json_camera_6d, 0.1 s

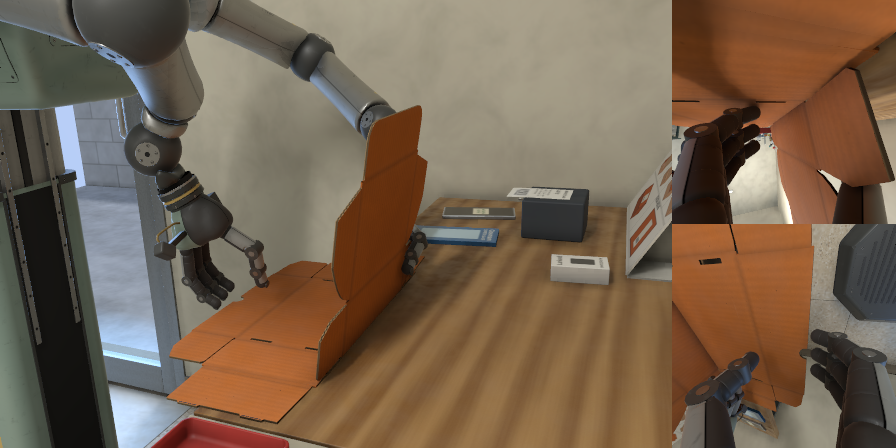R -144 90 939, 46 83 32, -83 28 48, 59, tips 0 -38 145, 23 39 147, 0 39 147, -23 39 147. L 73 67 968, -8 77 -63, 96 -11 -25, 56, tips 0 38 145, 23 -35 146, 0 -36 146, -23 -36 146. Base. Camera 1135, -5 -96 -28
{"right": {"position": [-0.144, 0.090, 0.939], "rotation": [-0.304, 0.487, -0.819, -0.835, 0.278, 0.475], "gripper": 0.059, "thumb": [0.000, -0.038, 0.145], "index": [0.023, 0.039, 0.147], "middle": [0.000, 0.039, 0.147], "ring": [-0.023, 0.039, 0.147]}, "left": {"position": [0.073, 0.067, 0.968], "rotation": [0.263, 0.631, 0.729, 0.961, -0.106, -0.255], "gripper": 0.056, "thumb": [0.000, 0.038, 0.145], "index": [0.023, -0.035, 0.146], "middle": [0.000, -0.036, 0.146], "ring": [-0.023, -0.036, 0.146]}, "base": [0.000, 0.000, 0.000]}

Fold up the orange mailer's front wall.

{"right": {"position": [-0.146, 0.111, 0.947], "rotation": [-0.287, 0.495, -0.820, -0.808, 0.334, 0.485], "gripper": 0.045, "thumb": [0.000, -0.025, 0.143], "index": [0.023, 0.032, 0.146], "middle": [0.000, 0.032, 0.146], "ring": [-0.023, 0.032, 0.146]}, "left": {"position": [0.071, 0.081, 0.974], "rotation": [0.271, 0.628, 0.729, 0.960, -0.121, -0.253], "gripper": 0.053, "thumb": [0.000, 0.035, 0.144], "index": [0.023, -0.038, 0.149], "middle": [0.000, -0.036, 0.147], "ring": [-0.023, -0.036, 0.147]}, "base": [0.000, 0.000, 0.000]}
